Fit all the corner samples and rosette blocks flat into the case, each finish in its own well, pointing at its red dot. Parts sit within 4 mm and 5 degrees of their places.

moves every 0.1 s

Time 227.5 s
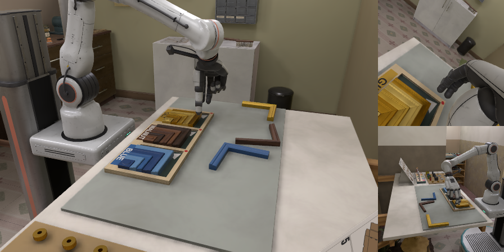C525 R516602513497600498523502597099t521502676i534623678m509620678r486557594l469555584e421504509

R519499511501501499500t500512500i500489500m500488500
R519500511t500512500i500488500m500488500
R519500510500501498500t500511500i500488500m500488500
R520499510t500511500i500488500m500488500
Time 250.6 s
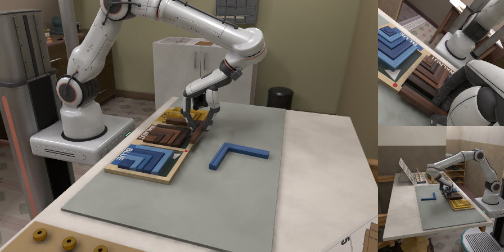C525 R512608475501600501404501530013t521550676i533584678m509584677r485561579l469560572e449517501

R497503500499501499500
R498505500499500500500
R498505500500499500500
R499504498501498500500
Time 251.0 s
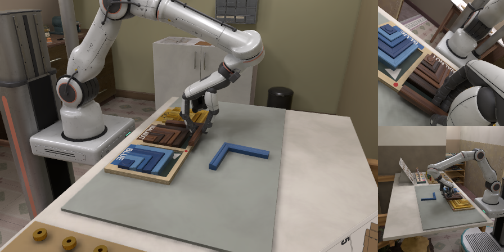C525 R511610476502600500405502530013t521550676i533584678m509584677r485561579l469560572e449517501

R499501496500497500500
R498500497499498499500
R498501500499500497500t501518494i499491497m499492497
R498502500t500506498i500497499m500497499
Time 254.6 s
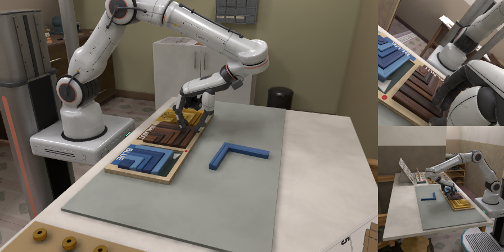C525 R504608478484599506406483528024t521544677i534589678m509589677r486557594l470556584e453520499

R501487499500498500500
R503487498499495500500i500501500
R509487495499488499500
R516489491500481498500
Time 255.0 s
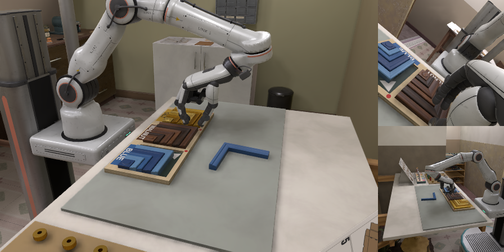C525 R507602476485599504402485515026t521543677i534590678m509590678r486557594l470556584e453520501

R522492487500474497500
R526495485499468496500
R528497484499465495500
R529499483500465495500
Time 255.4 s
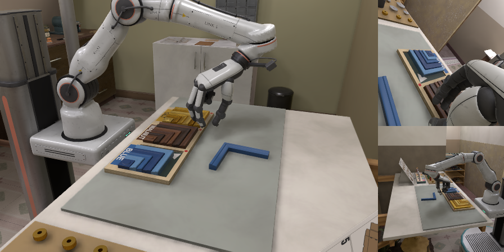C525 R519601469490599498406490468026t521543677i534590678m509590678r486557594l470556584e456521505

R528502483501466495500
R529505483501465495500
R528508482502466495500
R528510483502467495500
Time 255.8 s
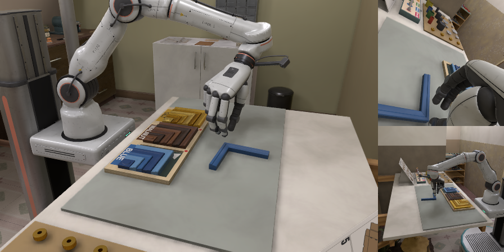C525 R532604461496600498433496425026t521543677i534590678m509590678r486557594l470556584e454519507

R524511485502471496500
R519510488502476496500
R512506492501485496500
R505503496500493497500
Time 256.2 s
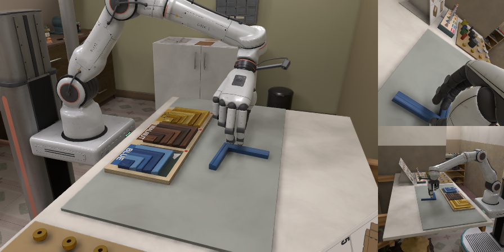C525 R540607457500600500459500409026t521543677i534590678m509590678r486557594l470556584e451517507

R501501499500497498500
hold
hold
hold
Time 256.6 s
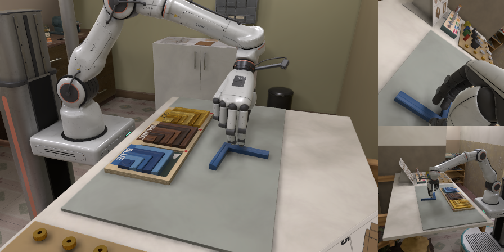C525 R541608457501600500460501408026t521543677i534590678m509590678r486557594l470556584e450516507

R499505500
R499510500500501500500
R499513499
R499513499
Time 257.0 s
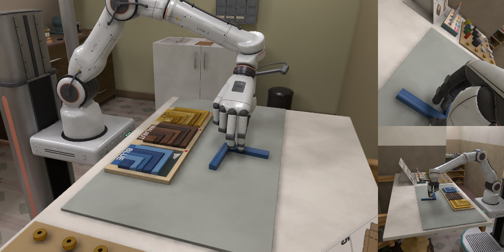C525 R541612456501600500460500409026t521543677i534590678m509590678r486557594l470556584e451517507

R498511500
R498508500
R499505500
R499503500
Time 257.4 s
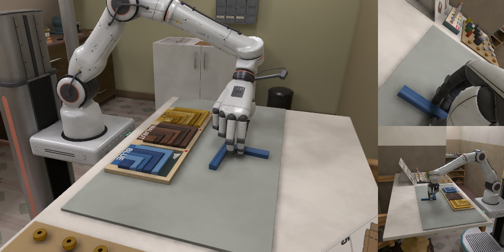C525 R541616456501600500460501409026t521543677i534590678m509590678r486557594l470556584e452518507

hold
Rt501500500
Rt501504500i500497500m500496500
Rt501506500i500495500m500494500
Ri500495500m500494500
Rt501504499i500499500m500499499
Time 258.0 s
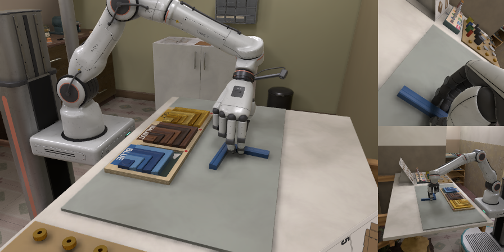C525 R541615457501600501460501408020t521545677i534586678m509586679r486557594l470556584e452518507

Rt502512496i499497498m500496497r500501497l500500498
Rt502520494i498493497m500493496r500500496l500500496
Rt502521493i498492497m499492496r500500496l501500496
Rt503524492i499490497m499490496r500500496l501501496
